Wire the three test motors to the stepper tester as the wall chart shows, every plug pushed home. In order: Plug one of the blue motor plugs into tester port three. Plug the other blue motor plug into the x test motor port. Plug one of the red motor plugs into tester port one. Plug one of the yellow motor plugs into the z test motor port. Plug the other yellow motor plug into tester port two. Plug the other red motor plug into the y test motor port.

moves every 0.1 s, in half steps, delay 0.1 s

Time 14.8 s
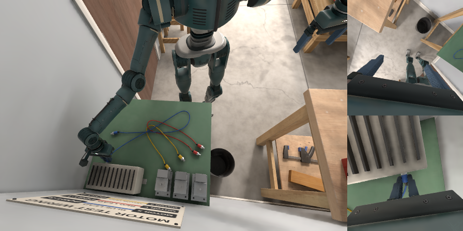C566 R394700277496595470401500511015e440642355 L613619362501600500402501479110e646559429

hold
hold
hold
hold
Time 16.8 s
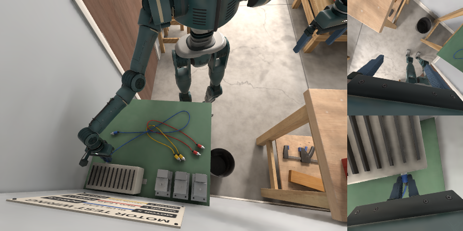C566 R394700277496595470401500511015e440642355 L613619362501600500402501479110e646559429

hold
hold
hold
hold
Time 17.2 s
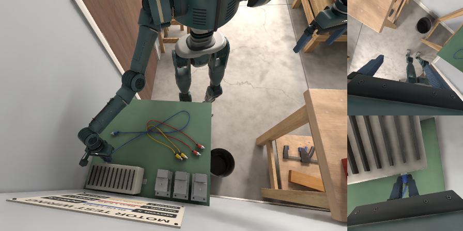C566 R394700277496595470401500511015e440642355 L613619362501600500402501479110e646559429

hold
hold
hold
hold
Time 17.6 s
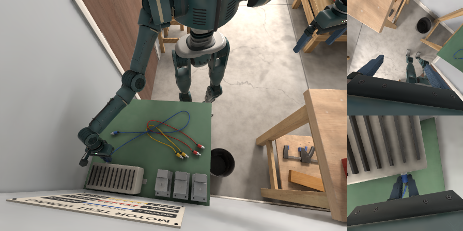C566 R394700277496595470401500511015e440642355 L613619362501600500402501479110e646559429

hold
hold
hold
hold
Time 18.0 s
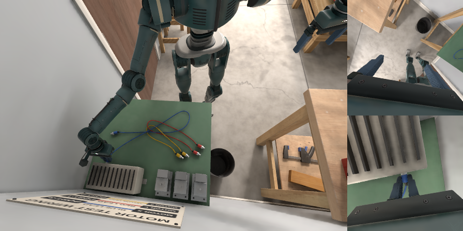C566 R394700277496595470401500511015e440642355 L613619362501600500402501479110e646559429

hold
hold
hold
hold
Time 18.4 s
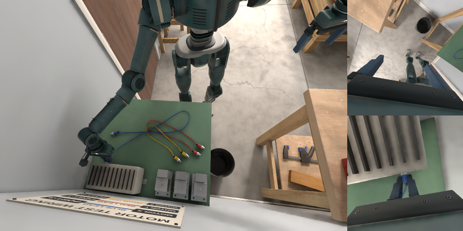C566 R394700277496595470401500511015e440642355 L613619362501600500402501479110e646559429

hold
hold
hold
hold
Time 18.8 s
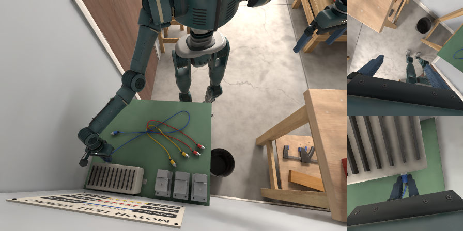C566 R394700277496595470401500511015e440642355 L613619362501600500402501479110e646559429

hold
hold
hold
hold
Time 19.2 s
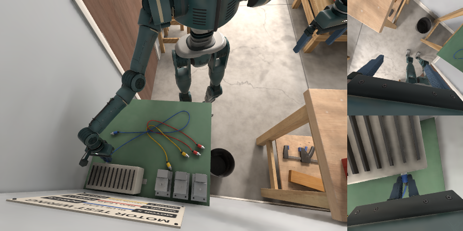C566 R394700277496595470401500511015e440642355 L613619362501600500402501479110e646559429

hold
hold
hold
hold
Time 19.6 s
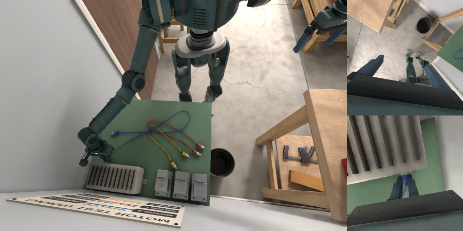C566 R394700277496595470401500511015e440642355 L613619362501600500402501479110e646559429

hold
hold
hold
hold
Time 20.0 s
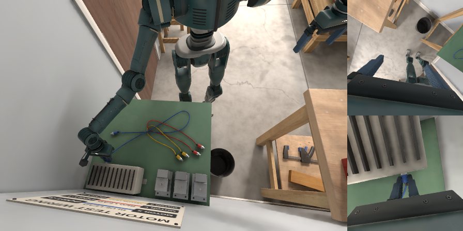C566 R394700277496595470401500511015e440642355 L613619362501600500402501479110e646559429

R501498493
R500498484
hold
hold
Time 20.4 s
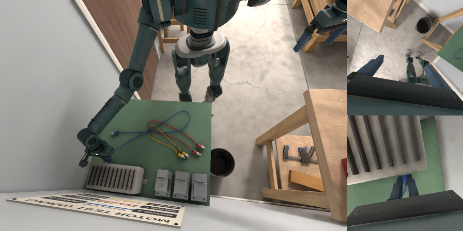C566 R394699277497596472401500511015e439639354 L614619363501600500402500479110e646559429

R499500492
R500500497494500500515
hold
hold
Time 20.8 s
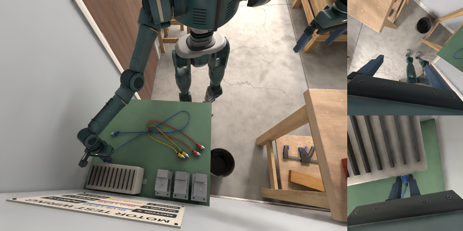C566 R394699276496595470401500511023e440641354 L613619363501600500402501479110e646559429

hold
R502498501
R500490503
R501480508
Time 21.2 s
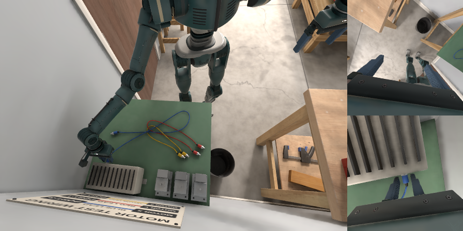C566 R394699276496595470401500511030e440641354 L613619363501600500402501479110e646559429

R501462517500506500500
R504452527500512500500
R504456542500528500500
R507466558500544500500e548548524
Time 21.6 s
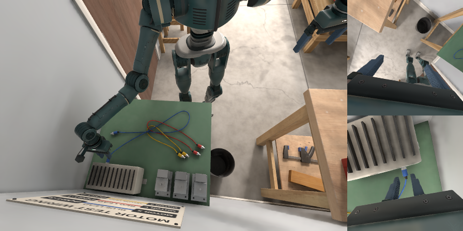C566 R395691281494595470401500517030e443646356 L613619363501600500402501479110e646559429

R508484572500562500500e561554527
R509496583500576500500
R509506589500582500500
R508508587499584502500
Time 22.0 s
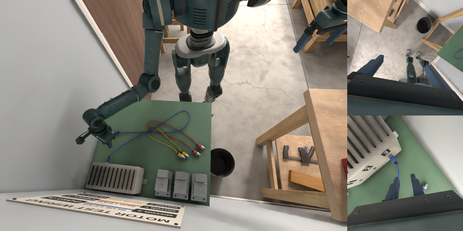C566 R396688294483595473415500553030e454657362 L613619363501600500402501479110e646559429

R509514583500582503500
R508520575502576501500
R507528558502566501500
R503532537502552501500
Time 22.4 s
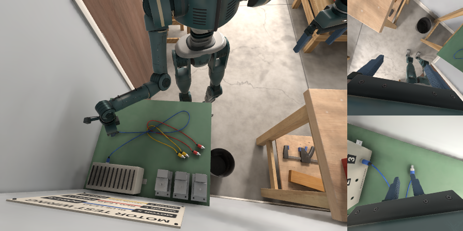C566 R398690311470594486458500591030e466663367 L613619363501600500402501479110e646559429

R502530520502536501500
R502524507500520500500
R502514501500510500500
hold
